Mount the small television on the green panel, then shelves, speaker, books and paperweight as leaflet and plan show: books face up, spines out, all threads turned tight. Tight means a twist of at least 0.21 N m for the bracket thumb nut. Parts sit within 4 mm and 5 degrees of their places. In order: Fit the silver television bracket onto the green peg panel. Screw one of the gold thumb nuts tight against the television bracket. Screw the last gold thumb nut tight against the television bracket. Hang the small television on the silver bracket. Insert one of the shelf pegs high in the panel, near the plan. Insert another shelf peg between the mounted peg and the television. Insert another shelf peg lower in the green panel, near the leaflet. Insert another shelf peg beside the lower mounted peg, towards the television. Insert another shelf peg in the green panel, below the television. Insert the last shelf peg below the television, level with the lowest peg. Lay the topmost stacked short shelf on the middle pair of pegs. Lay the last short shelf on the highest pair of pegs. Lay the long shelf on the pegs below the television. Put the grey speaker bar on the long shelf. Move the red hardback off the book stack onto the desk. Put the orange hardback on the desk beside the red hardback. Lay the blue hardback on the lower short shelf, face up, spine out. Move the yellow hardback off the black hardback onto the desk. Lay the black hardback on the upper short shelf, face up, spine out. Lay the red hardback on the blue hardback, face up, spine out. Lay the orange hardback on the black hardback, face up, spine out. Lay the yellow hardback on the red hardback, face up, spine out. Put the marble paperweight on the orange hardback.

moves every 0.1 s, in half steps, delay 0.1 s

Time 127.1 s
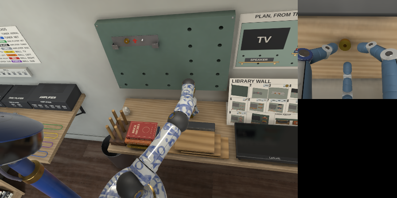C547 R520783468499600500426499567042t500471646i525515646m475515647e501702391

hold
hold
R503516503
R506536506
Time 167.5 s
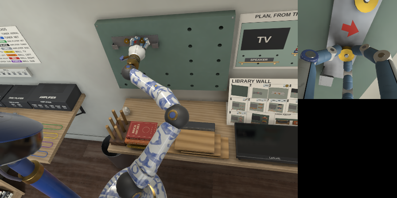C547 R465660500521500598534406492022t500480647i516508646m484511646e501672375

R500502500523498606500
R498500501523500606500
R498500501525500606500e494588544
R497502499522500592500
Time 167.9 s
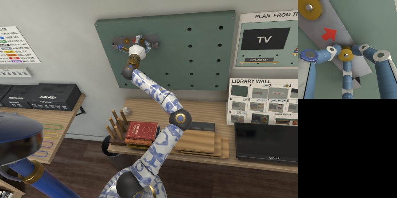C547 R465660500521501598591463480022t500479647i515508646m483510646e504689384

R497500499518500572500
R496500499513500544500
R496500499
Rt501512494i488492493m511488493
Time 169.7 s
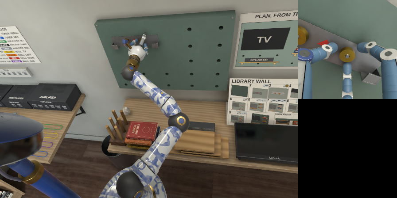C547 R465660501521499598597507479043t500471647i525515647m474515647e502702390

R500498500486500431500e510452478
R500500500480502408500
R500500500476502396500
R499500498475500392500
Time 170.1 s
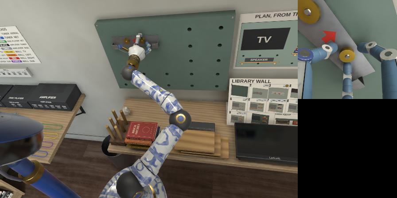C547 R465660501522499598585450481043t500471647i525515647m474515647e504692385

R500500500475500392500e491420459
R502502499476500394500
R500502500475500394500
R499500498476502394500
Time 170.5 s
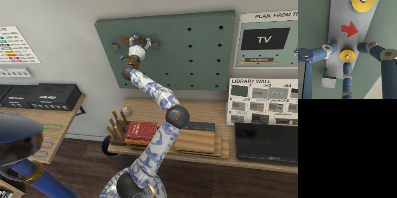C547 R465660501521499598521402494043t500471647i525515647m474515647e502674376

R499498498475502394500
R500500500476500394500e454432469
R502500499475500394500
R500500500475502394500
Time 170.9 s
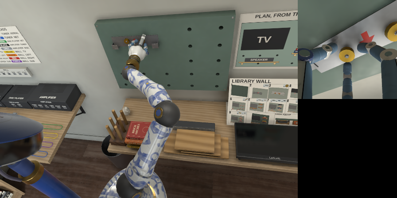C547 R465660501521499598444418511043t500471647i525515647m474515647e493658369

R497498499475502392500
R499498498475500394500
R502500499476500394500e446466484
R502500499475502394500
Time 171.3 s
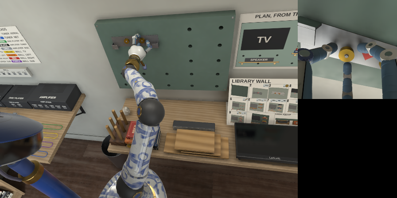C547 R465660501521499598403487520043t500471647i525515647m474515647e480646364

R500500500477502394500
R499498498477500394500
R500498500475500394500
R500500500475502394500
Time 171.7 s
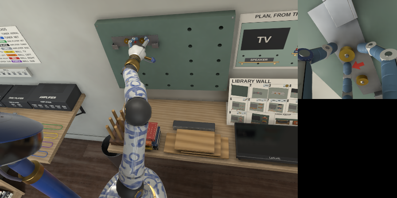C547 R464660501521499598425564516043t500471647i525515647m474515647e469641362

R499500498477500392500
R499498498477500392500
R500498500477500394500
R500500500477500394500
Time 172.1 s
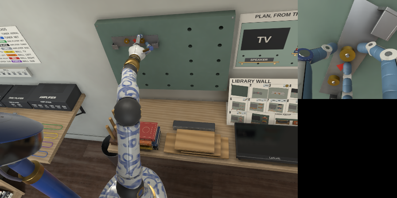C547 R464659501521500598496600501043t500471647i525515647m474515647e461639361

R500500500477500394500
R500500500477500394500
R500500500480500408500
R500498500484500427500
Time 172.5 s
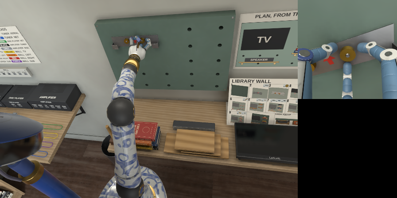C547 R464659501521500598568572486043t500471647i525515647m474515647e456638361

R499498498489500455500
hold
R502500499
hold
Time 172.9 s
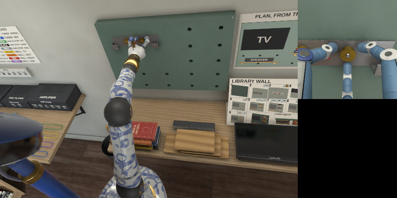C547 R464659501521501598585550482043t500471647i525515647m474515647e453637360

Rt500503500i498499500m501499500
Rt500506500i496497500m504497500
Ri496497500
Rt500506500i495497500m504498500
Rt500506500i495497500m505498500
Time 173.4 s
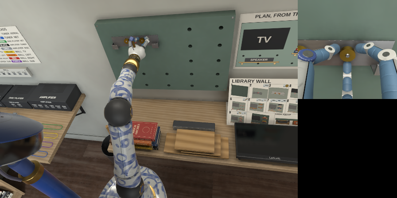C547 R464659501521501598585550482034t500476647i522512647m478513647e453637361

Rt500506500i495497500m504498500
Rt500501500i495497500m504497500
Rt500500499i499500499m504497500
Rt500504498i497498498m502499499
Rt500511496i490494495m509496496
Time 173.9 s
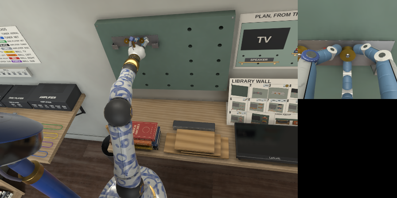C547 R464659501521501598585550482026t500479647i518511647m482510647e453637361

Rt500515494i484491492m513493493
hold
Rt500514494i484490492m515491492
R502502499504500518500t500515493i482489490m517490491
R502502499509500541500t500517492i480489489m518489489e515502501
R500502500514500569500m518489490
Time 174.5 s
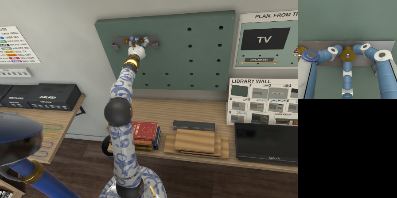C547 R464659501521500598582555482023t500481647i517509646m483510646e454637361

R500502500520502592500m517489490
R500502500523502606500i479491489
R500502500523500608500
R500502500523500608500
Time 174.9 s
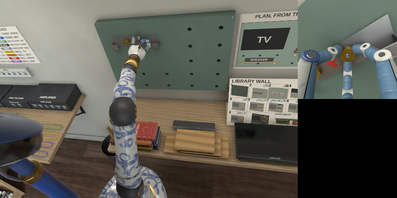C547 R464659501521500598533594493023t500481647i518508646m484510646e458638361

R500502500521500609500
R500504500522500611500e537510503
R498504501524500610500
R498502501523500608500
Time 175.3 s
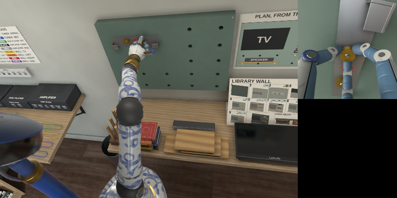C547 R465659501521500598455589510022t500481647i517508646m483510646e464639361

R498502501523500608500i480492490m517489490
R498502501524500610500
R496502501524498610500
R496502501523498608500e559530512
